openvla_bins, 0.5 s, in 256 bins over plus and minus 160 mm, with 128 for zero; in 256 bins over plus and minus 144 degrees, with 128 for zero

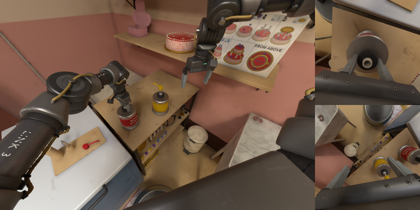R 178 -105 504, 0 69 73, -96 21 -20, 110. L -218 18 719, 0 69 73, -76 -47 45, 53. Camera 707, 0 -69 -73

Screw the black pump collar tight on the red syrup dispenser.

128 128 128 128 128 128 255 128 129 129 128 164 167 119
